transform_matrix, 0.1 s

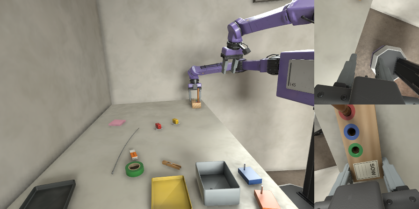R 470 -543 33, 4 17 -99, 97 -24 0, 59. L 410 -174 271, 0 -34 -94, -100 -1 0, 41. Base. Camera 902 734 378, -11 -96 -26, -99 13 -8
right matrix: 0.236 0.971 0.037 0.470 0.957 -0.239 0.166 -0.543 0.170 -0.003 -0.985 0.033; gripper: 0.059
left matrix: 0.005 -1.000 0.001 0.410 -0.940 -0.005 -0.342 -0.174 0.342 0.001 -0.940 0.271; gripper: 0.041
base: 0.000 0.000 0.000

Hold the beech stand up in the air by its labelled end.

right matrix: 0.237 0.971 0.040 0.469 0.957 -0.240 0.166 -0.541 0.171 -0.001 -0.985 0.043; gripper: 0.049
